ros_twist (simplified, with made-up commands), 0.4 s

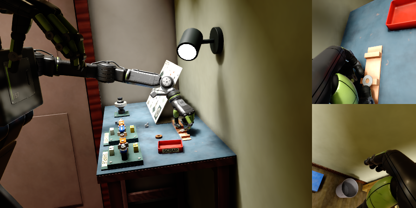R 442 -488 416, -1 0 -100, 100 0 -1, 96, tips 15 -12 123, 21 106 124, 4 106 125, -13 107 122, -28 104 102. L 672 223 17, -1 -1 -100, -68 73 0, 12, tips 17 -28 106, 17 -66 108, 7 -43 74, -10 -40 67, -21 -39 59. Base. Camera 663 -946 459, -8 96 -26, 99 7 -8

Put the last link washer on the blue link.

right_twist: {linear: {x: 0.000, y: 0.000, z: 0.000}, angular: {x: 0.00, y: 0.00, z: 0.00}}
right_gripper: {position: 0.096}
right_thumb: {thumb_x: 0.000, thumb_y: 0.000, thumb_z: 0.000}
right_index: {index_x: 0.000, index_y: 0.000, index_z: 0.000}
right_middle: {middle_x: 0.000, middle_y: 0.000, middle_z: 0.000}
right_ring: {ring_x: 0.000, ring_y: 0.000, ring_z: 0.000}
right_little: {little_x: 0.000, little_y: 0.000, little_z: 0.000}
left_twist: {linear: {x: -0.002, y: -0.003, z: -0.020}, angular: {x: 0.00, y: 0.00, z: 0.00}}
left_gripper: {position: 0.012}
left_thumb: {thumb_x: 0.000, thumb_y: 0.000, thumb_z: 0.000}
left_index: {index_x: 0.000, index_y: 0.000, index_z: 0.000}
left_middle: {middle_x: 0.000, middle_y: 0.000, middle_z: 0.000}
left_ring: {ring_x: 0.000, ring_y: 0.000, ring_z: 0.000}
left_little: {little_x: 0.000, little_y: 0.000, little_z: 0.000}
cmd_vel: {linear: {x: 0.000, y: 0.000}, angular: {z: 0.000}}
